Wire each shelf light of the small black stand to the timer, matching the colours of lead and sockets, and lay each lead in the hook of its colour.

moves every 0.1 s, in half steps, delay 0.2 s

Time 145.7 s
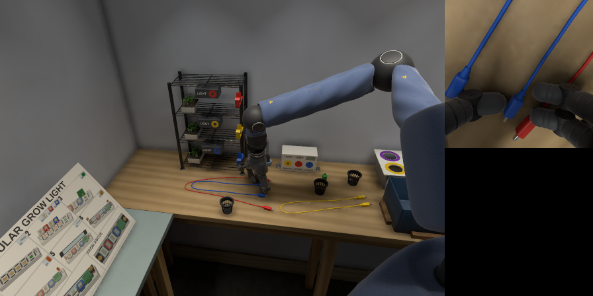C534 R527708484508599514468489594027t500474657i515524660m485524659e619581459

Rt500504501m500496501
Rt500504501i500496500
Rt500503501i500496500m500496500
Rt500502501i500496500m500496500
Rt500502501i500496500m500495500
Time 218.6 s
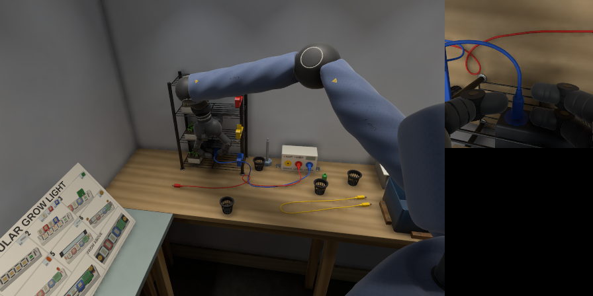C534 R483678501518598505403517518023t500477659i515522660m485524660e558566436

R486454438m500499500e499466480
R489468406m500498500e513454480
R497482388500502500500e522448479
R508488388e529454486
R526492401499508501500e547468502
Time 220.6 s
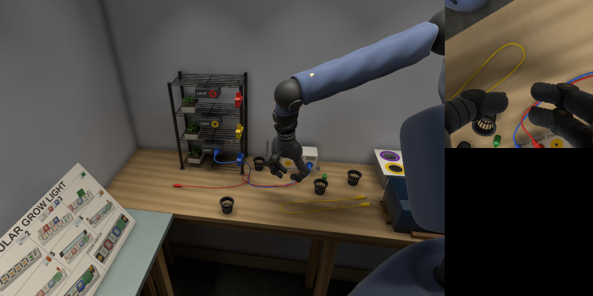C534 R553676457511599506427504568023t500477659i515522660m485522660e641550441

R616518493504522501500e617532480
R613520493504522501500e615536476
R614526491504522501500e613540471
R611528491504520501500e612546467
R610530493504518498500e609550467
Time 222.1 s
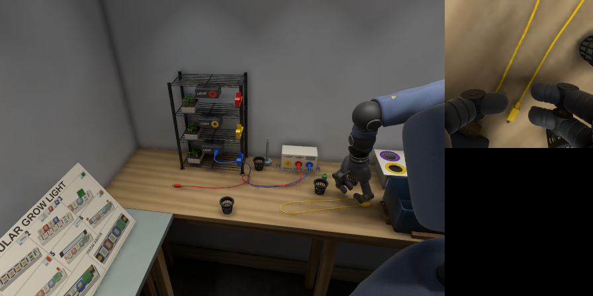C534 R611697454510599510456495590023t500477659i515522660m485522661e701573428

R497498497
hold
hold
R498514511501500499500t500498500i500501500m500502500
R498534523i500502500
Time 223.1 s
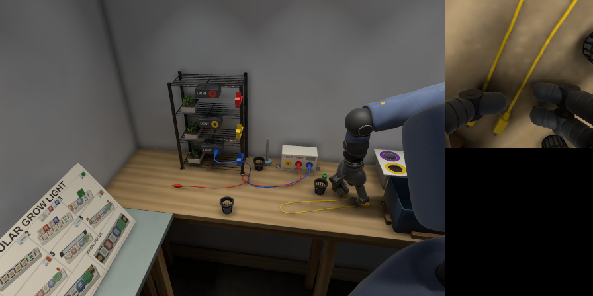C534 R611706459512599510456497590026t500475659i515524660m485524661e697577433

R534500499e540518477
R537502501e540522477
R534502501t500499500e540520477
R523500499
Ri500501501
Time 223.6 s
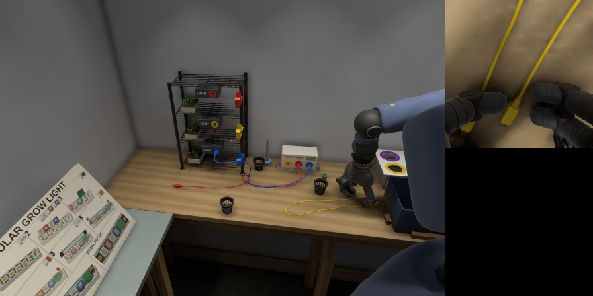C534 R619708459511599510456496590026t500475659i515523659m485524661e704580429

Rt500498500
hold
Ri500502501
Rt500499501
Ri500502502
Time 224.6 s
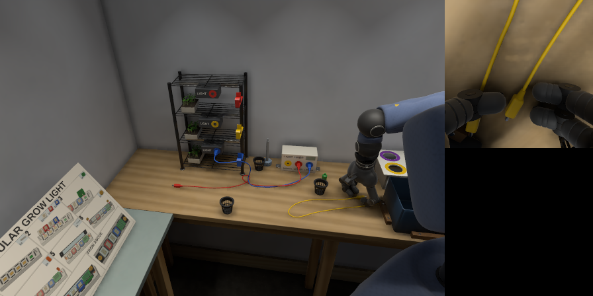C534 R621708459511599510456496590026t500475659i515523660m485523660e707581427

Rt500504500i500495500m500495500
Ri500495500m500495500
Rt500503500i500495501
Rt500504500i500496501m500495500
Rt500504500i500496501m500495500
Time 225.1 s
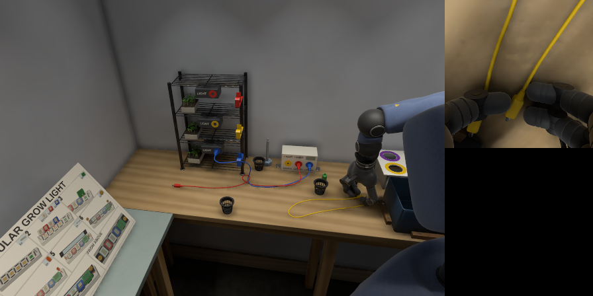C534 R621708459511599510456496590013t500480659i515517659m485515660e707582427

Rt500504499i500496500m500495500
Rt500499499i500495500m500501500
hold
Rt500504498i500498499m500497498
Rt500510495i500495497m500491496
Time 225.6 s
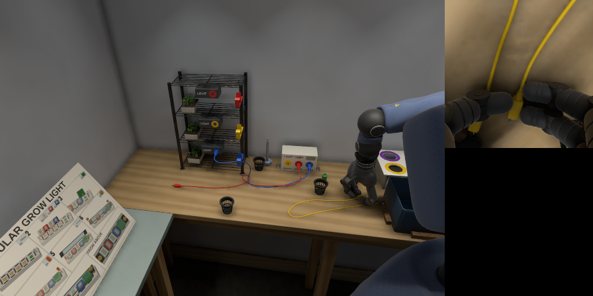C534 R621708459511599510456496590008t500482659i515512660m485512660e707581427

Rt500515492i500492495m500487494
R498486496t500515491i500490494m500487493
R497460497500498500500t500515491i500490495
R483440492499492499500t500515491
R460434482496484496500e468454506
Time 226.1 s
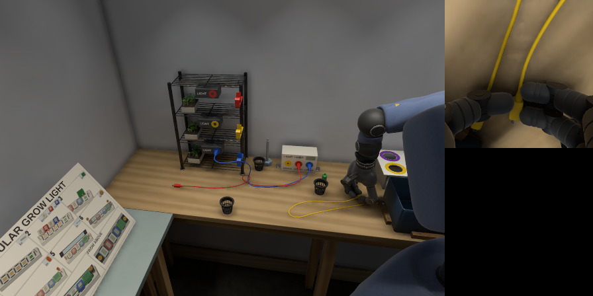C534 R621706459511599510456496590005t500483658i515511658m485512660e707581427

R435436476490476493500e436440522
R420442472487470491500e419438532
R415448474487468491500e411442532
R416452479487468491500e406446531
R418462492486468492500e402454529
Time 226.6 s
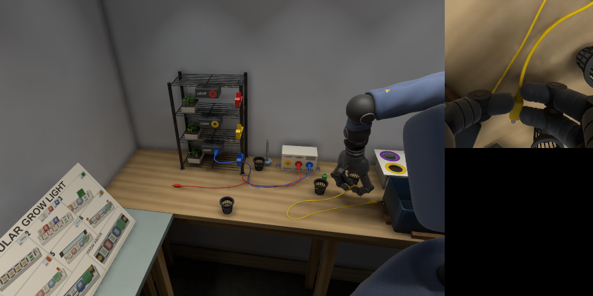C534 R607691454515599506440504580005t500483659i515510659m485512660e696569430

R418472506488468492500e398464531
R422486523490468491500e394474535
R424498538490470491500e390486537
R424508553491470489500e385494536
R426516562493470490500e384504534
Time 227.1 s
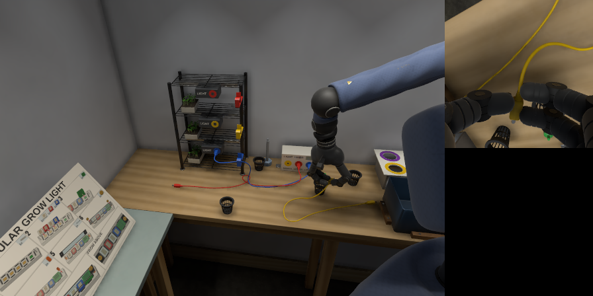C534 R586684456522597500420518558005t500483659i515510659m485512660e668556438

R425518570495470490500e381508532
R426520571495472490500e379512527
R426522571495472490500e376518525
R428522569495470490500e378520520
R442530563497474492500e387514510
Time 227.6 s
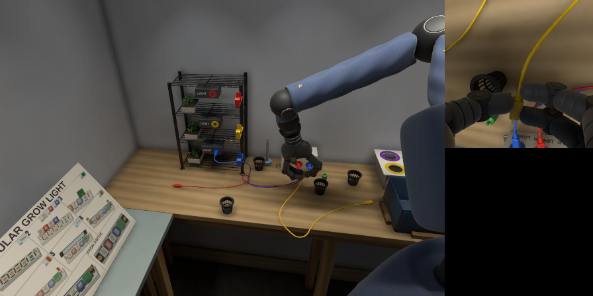C534 R567689474532595499411530534005t500483659i515510659m485512660e636556446

R466540558500484494500e408508502
R487534540501492499500e446510502
R499516518
hold
R501496499503500500500
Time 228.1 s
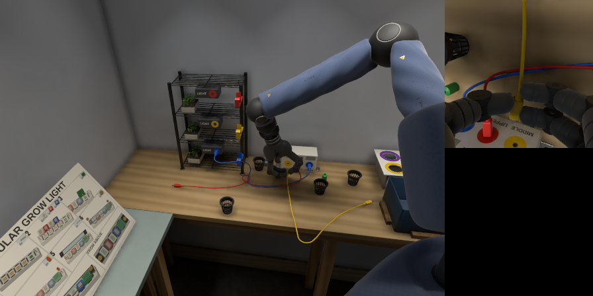C534 R557698488537593501409536518005t500483659i515510659m485512660e610558448

hold
R497496497
hold
hold
R501496496
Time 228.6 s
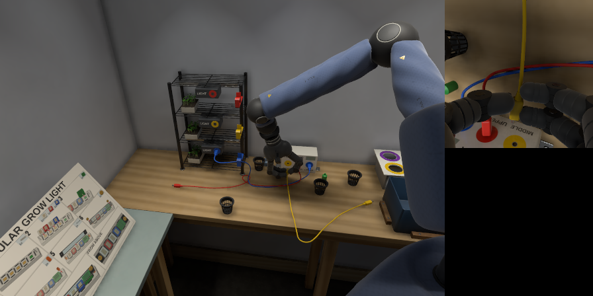C534 R557698489537593502409536518005t500483659i515510659m485512660e610558448

hold
hold
hold
R502500515499492499500t500521486i500486492m500482490
R504502531499484499500t500522486i500485492m500481490
R506502538499482499500t500522485i500485491m500481489
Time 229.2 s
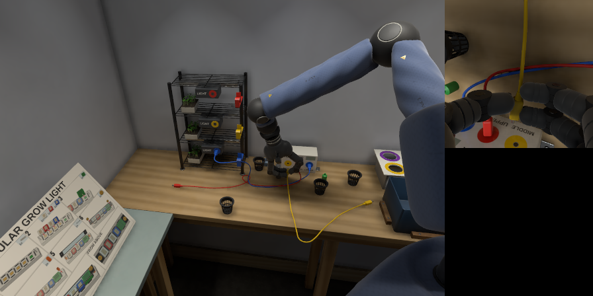C534 R558698489537593502409536518005t500483659i515510658m485512660e610558448

R506500532499486499500t500522485i500485491m500480489
R504498525500492500500
R502496518
R503496514
R503496514
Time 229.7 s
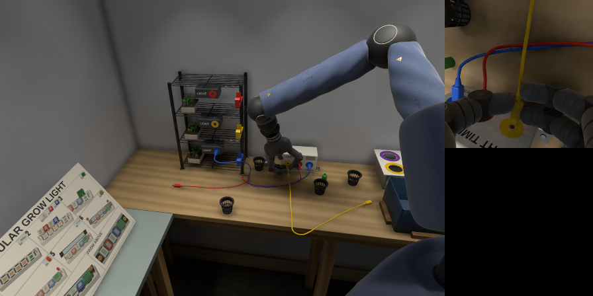C534 R559699498537593505407537507004t500484659i515510659m485512660e609559449

R504498520
R502500521
hold
R500498511
hold
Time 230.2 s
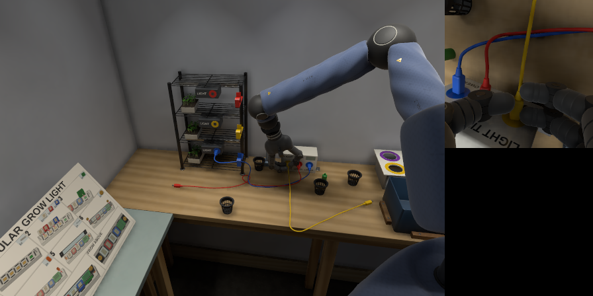C534 R560698500537593505407537507005t500484659i515510659m485512660e609560449

hold
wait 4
R500498506e493500499
R499498501
Rt500516489i500491494m500487492
R499498501t500504496i500502499m500500497
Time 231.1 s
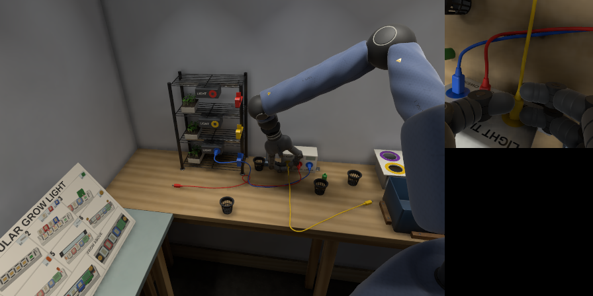C534 R560698500537593506407537507005t500484659i515510659m485512660e609560449

Rt500494499i500510501m500509499
R499498501t500493500i500512502m500510500
Rt500492501i500511502m500510501
Rt500496500i500505501
Rt500499500
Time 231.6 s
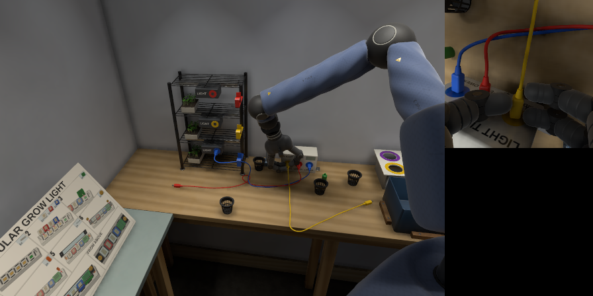C534 R560699501537593506407537507015t500480658i515517659m485518659e608559449

Rt500501500i500499500m500500501
Rm500499500
Rm500498500
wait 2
R488470486
R478444471
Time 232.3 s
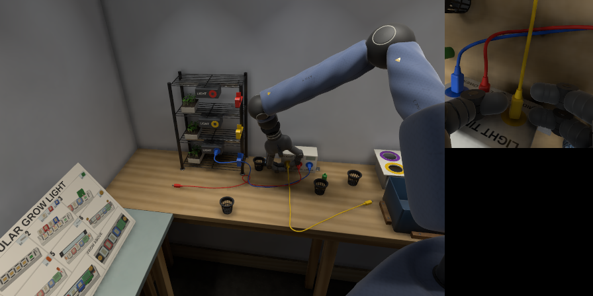C534 R560699501537593506407537507022t500477659i515522660m485522660e608559449

R482430448500504500500
R501438431501510501500e527462479
R541456429503526508500e580472487
R578470433505544513500e631488493
R602482439505554515500e660504495
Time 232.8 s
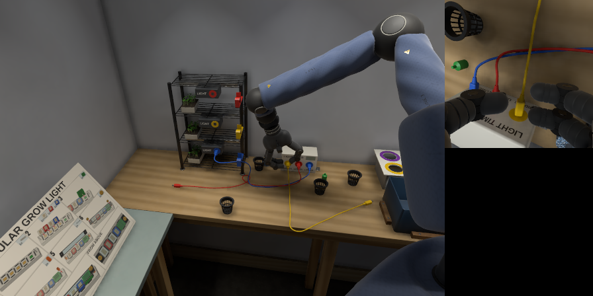C534 R557687492537593505407536510022t500477659i515522660m485522660e611551444

R604486441505554515500e667512488
R604488438508556515500e669518479
R601488438509556514500e664522469
R605492436510556512500e664528461
R605498436512556511500e657536454
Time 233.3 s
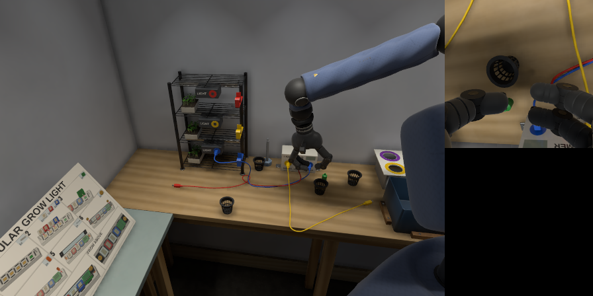C534 R580682476525597498417522551022t500477659i515522660m485522660e651550440

R606508438512554508500e649544450
R605516436513550507500e639552446
R599526439513544504500e628558447
R592536441511538502500e614564450
R570554456507526501500e581564471
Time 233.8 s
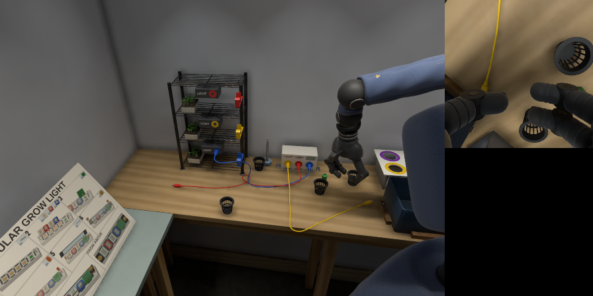C534 R608683460514599501450506586022t500477659i515522660m485522660e692559426

R541566473503514500500e542554495
R517552488501506499500
hold
hold
R498496496
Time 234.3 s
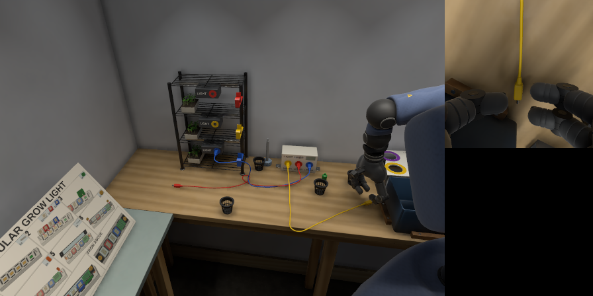C534 R624697450513599504469500595022t500477659i515522660m485522660e709572421

R500500497
R501514499
R503532500499500501500
R503538500
R501534499
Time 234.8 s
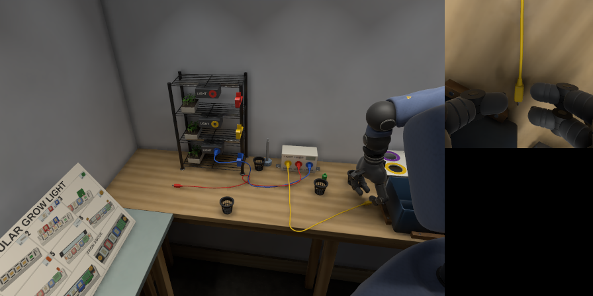C534 R624699450513599504469500595022t500477659i515522660m485522660e710575422

R500526497e498516509
R498522496e500510506
R499514499
hold
hold
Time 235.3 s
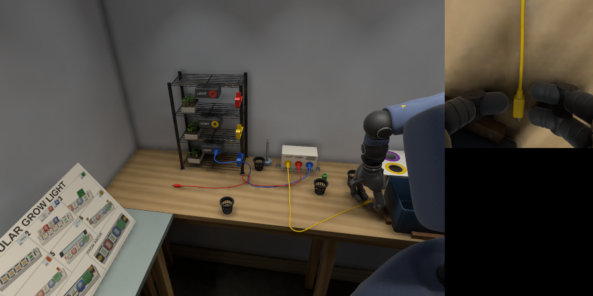C534 R625707450513599504469500595022t500477659i515522660m485522660e709577424

Rt500502500i500500502m500497500
Rt500504500i500497502m500495500
Rt500504500m500495500
Rt500504500i500497502m500495500
Rt500504500i500497501m500495500
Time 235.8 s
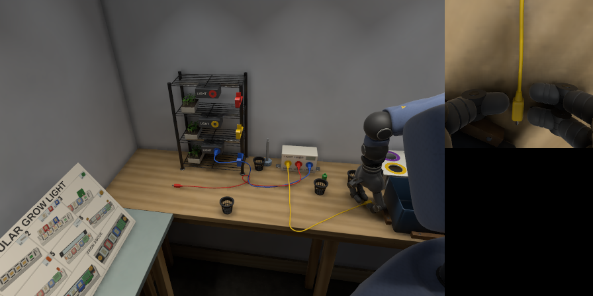C534 R624708451512599504469500595017t500479659i515519659m485518660e709578424

R500500494i500497501m500495500
R500500494499500499500t500499500i500497501m500499500
Ri500497502m500501500
Ri500497501
Ri500497501
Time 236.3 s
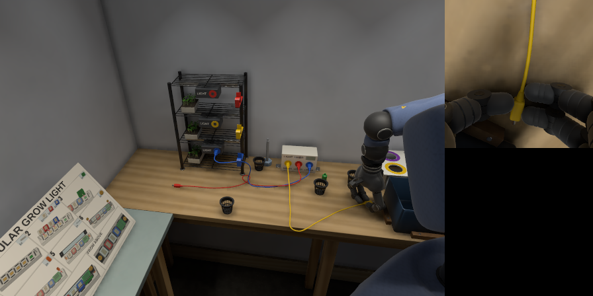C534 R625708451512599504469500595009t500483659i515515659m485514661e709578424

Ri500496501
hold
Ri500497501
Rt500502499i500501501m500498499
Rt500508496i500497498m500493496
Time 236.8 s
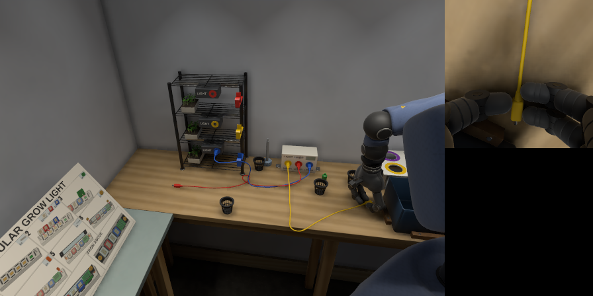C534 R625708451512599504469500595009t500481659i515510659m485515661e709578424

Rt500514493i500492496m500489494
Rt500515492i500490495m500488494
R498478496
R496450496500498497500m500488494
R480426498498486496500t500511494i500491496m500490495
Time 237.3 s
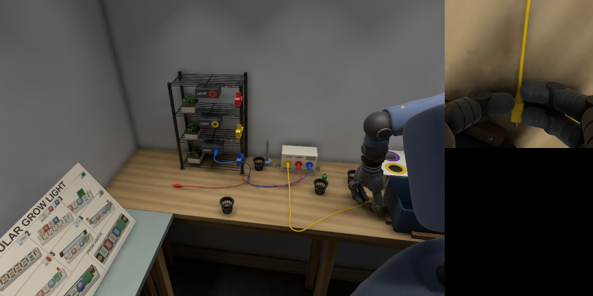C534 R625708451512599504469500595005t500484658i515510658m485514659e709578424

R462414500495470493500i500492497m500491496e465440500
R448410501493458490500t500512493i500491496m500489495e441426508
R439408501491452489500t500514492i500489494m500488494e428422510
R436408501490448491500m500487494e424424506
R435408500490446491500e425424502
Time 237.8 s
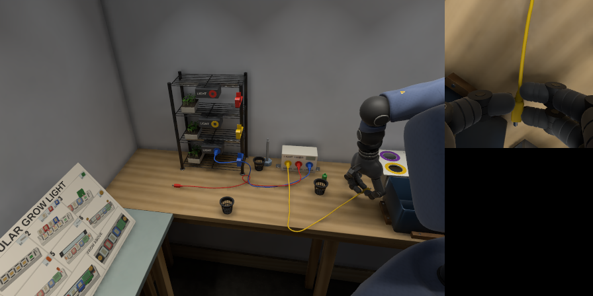C534 R618691451515599504452504588005t500484658i515510659m485514660e702565423

R438410500491448489500e426428497
R436408501491448489500e425430493
R436410501491448489500e427434487
R435408500491448489500e426434483
R435414500493448490500e426438480
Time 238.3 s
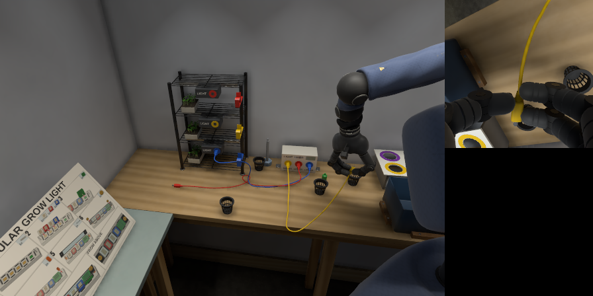C534 R601665452523597504416518551005t500484658i515510659m485513660e677541422

R435420500493450490500e418420462
R431426501494450489500e409418454
R425432502497450489500e408432461
R420448505497448489500e413454477
R414458511500448489500e412464484
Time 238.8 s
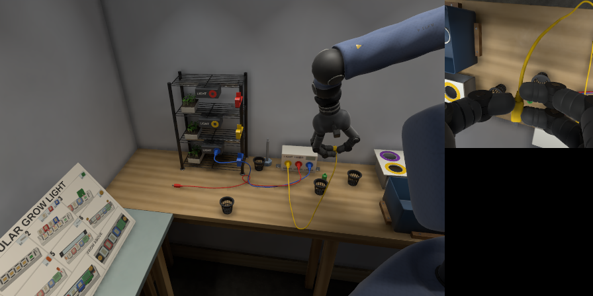C534 R585646453529595510405527511005t500484658i515510659m485513660e658524414

R407470512502446489500e409472487
R401478510505448488500e408478488
R398488510507448490500e410484491
R394494511508448491500e412490492
R394498514508446491500e416494493
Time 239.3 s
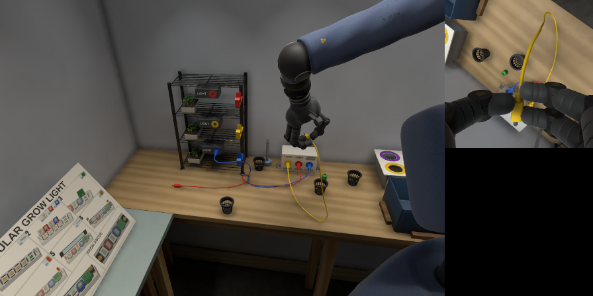C534 R562636456531592524413538467005t500484658i515510659m485513660e633514409

R393500516508446491500e421498495
R394498514509446490500e426500494
R393498516509448490500e432502494
R394498514508448491500e439504495
R396498516508448491500e452516513
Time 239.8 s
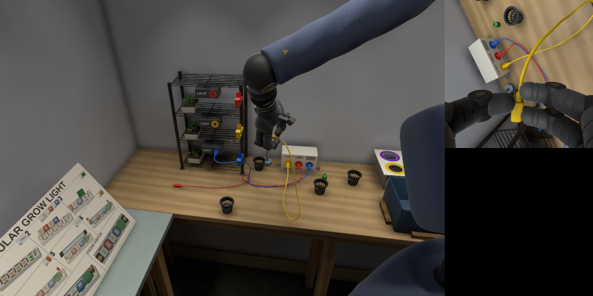C534 R535636461524587542442548435005t500484658i515510659m485513660e610512406

R397496520508452494500e455520519
R395496525507460495500e450520513
R396494530506470497500e441520508
R398494534504480498500e434526510
R427494526504490501500e452520508
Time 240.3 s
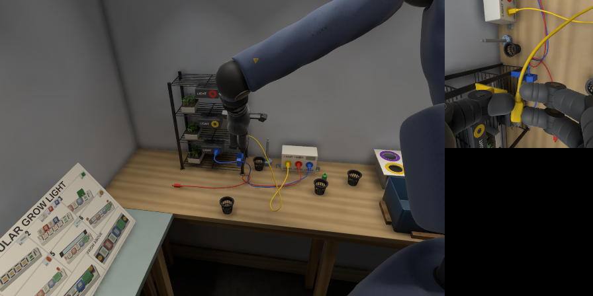C534 R507635467511583555478556420005t500484658i515510659m485513660e595514406

R469496513
hold
Rt500511494i500492496m500490495
hold
hold
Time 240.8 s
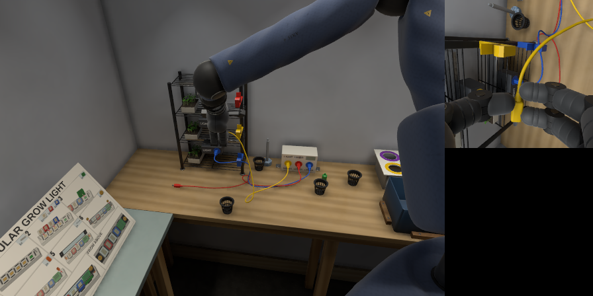C534 R492635473506582557486558419005t500484658i515510659m485513660e585518407

hold
hold
hold
hold
hold
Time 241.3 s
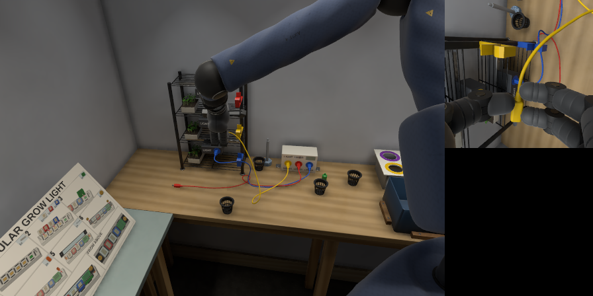C534 R493635473506582557485558420005t500484658i515510659m485513660e585518407

hold
hold
hold
hold
R498498496
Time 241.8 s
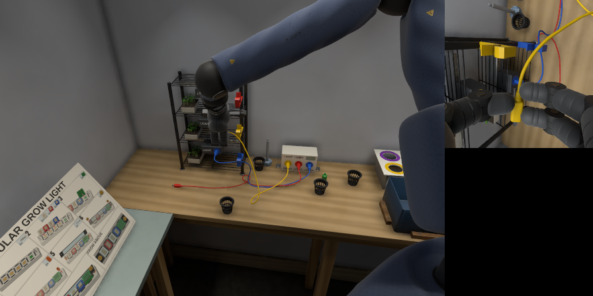C534 R493635473506582557485558420005t500484658i515510659m485513660e585518407

hold
hold
hold
hold
hold
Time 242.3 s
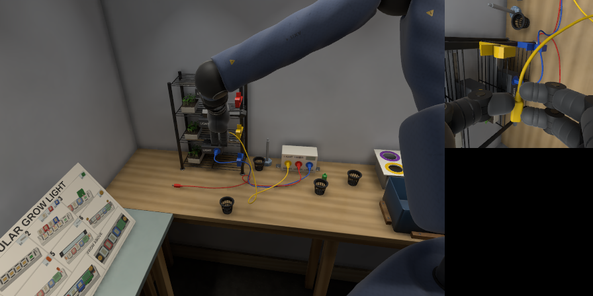C534 R493635473506582557485558420005t500484658i515510659m485513660e585518407

hold
hold
hold
hold
hold
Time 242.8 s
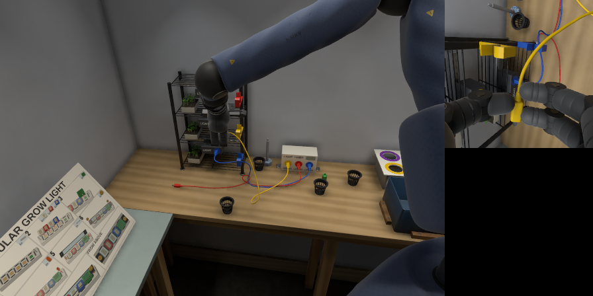C534 R493635473506582557485558420005t500484658i515510659m485513660e585518407

hold
R505496530500490497500
R512494560498482496500
R519494577500482497500i500491496
R518498571500486500500t500513492i500490495m500489494e537526545
